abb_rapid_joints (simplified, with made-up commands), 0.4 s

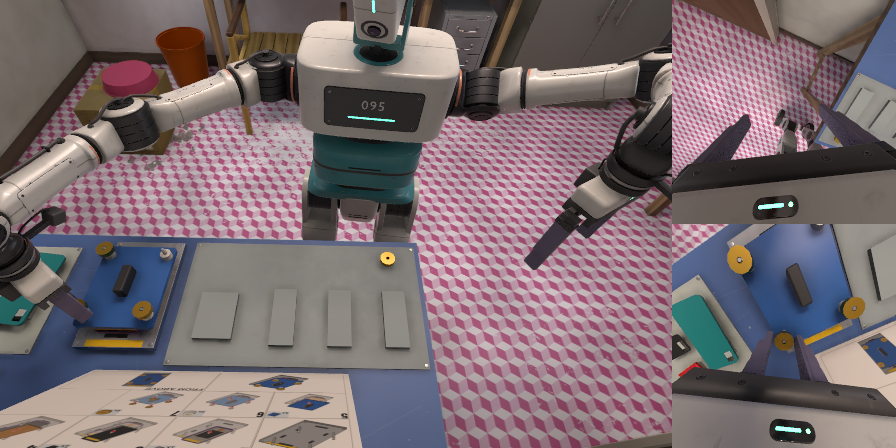R joints 92 48 -79 39 81 -99 -160, 558 -532 73, -1 0 -100, 50 87 -1, 40. L joints 147 62 -125 102 -63 101 -110, 399 354 217, 0 0 -100, 58 -81 0, 128. Torso joints 388. Base. Camera 797 -23 743, -60 -4 -80, -10 99 3
T_ROB_R: MoveAbsJ [92.0,48.5,-79.4,39.1,81.2,-98.8,-160.0], v10, fine, tool0;
T_ROB_R: g_MoveTo 40.4;
T_ROB_L: MoveAbsJ [146.5,61.5,-125.1,101.6,-62.8,101.5,-109.8], v10, fine, tool0;
T_ROB_L: g_MoveTo 128.0;
Set_torso [387.8];
Set_base [0.0,0.0,0.0];

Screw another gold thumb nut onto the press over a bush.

T_ROB_R: MoveAbsJ [91.9,48.8,-79.3,39.6,81.4,-98.6,-160.0], v10, fine, tool0;
T_ROB_R: g_MoveTo 29.4;
